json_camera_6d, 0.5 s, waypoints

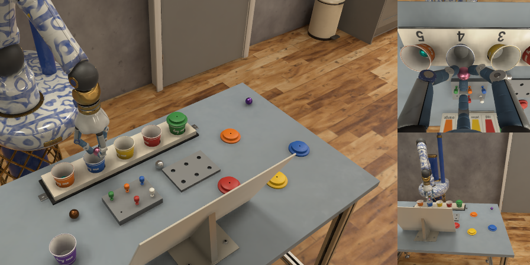R -294 48 1200, -2 75 66, 99 -7 11, 21, tips 0 -18 146, 16 9 146, -17 9 146. Base. Camera 949, 4 -75 -66
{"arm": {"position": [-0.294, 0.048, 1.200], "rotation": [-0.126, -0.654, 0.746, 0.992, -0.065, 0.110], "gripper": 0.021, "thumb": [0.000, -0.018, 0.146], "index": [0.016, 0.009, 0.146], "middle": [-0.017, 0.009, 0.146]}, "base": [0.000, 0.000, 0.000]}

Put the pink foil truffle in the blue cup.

{"arm": {"position": [-0.310, 0.045, 1.209], "rotation": [-0.126, -0.660, 0.741, 0.991, -0.059, 0.116], "gripper": 0.006, "thumb": [0.000, -0.010, 0.143], "index": [0.005, 0.003, 0.141], "middle": [-0.005, 0.003, 0.141]}, "base": [0.000, 0.000, 0.000]}
